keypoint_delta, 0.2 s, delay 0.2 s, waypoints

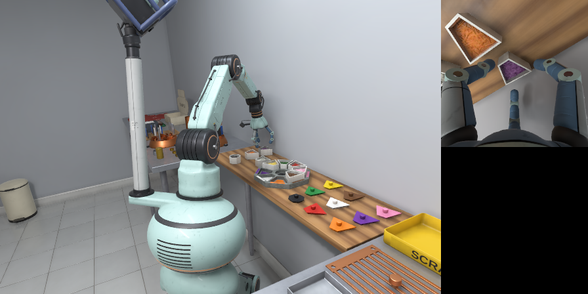R 190 443 1462, 13 99 6, 68 -14 72, 75, tips 0 -46 147, 39 22 147, -39 22 147. Camera 512, -3 29 96, 100 9 0

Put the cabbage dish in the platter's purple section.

R505505502497501497504499503t500500500i501500500m499500500
